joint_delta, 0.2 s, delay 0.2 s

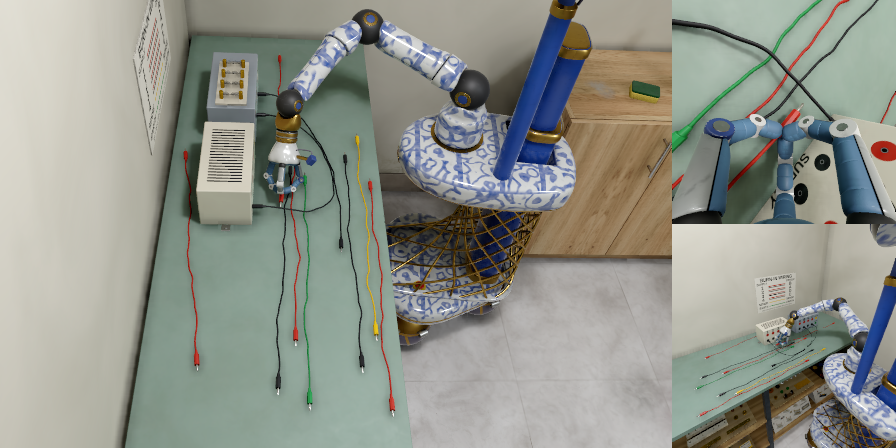R joints 26 71 69 91 -48 44 19, 561 266 34, 2 53 -85, 89 38 26, 2, tips 0 -11 132, 6 3 130, -8 6 132. Torso joints 488. Base. Camera 438 1527 1397, -2 -65 -76, -100 -6 7

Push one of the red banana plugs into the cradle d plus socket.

R519475528504521530497498t500503498i498499499m504496497 B500500500
